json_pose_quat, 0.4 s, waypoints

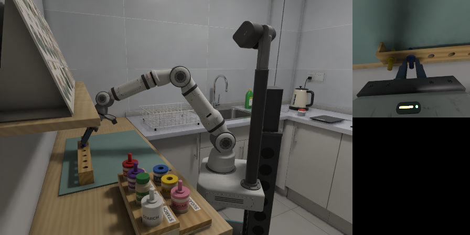R 708 249 88, 39 31 -86, -62 79 1, 22. Base. Camera 84 1053 435, 20 -95 -24, -98 -21 0
{"arm": {"position": [0.708, 0.249, 0.088], "rotation": [0.245, -0.316, 0.913, 0.088], "gripper": 0.022}, "base": [0.000, 0.000, 0.000]}

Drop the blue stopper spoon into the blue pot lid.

{"arm": {"position": [0.710, 0.251, 0.084], "rotation": [0.247, -0.316, 0.912, 0.088], "gripper": 0.000}}
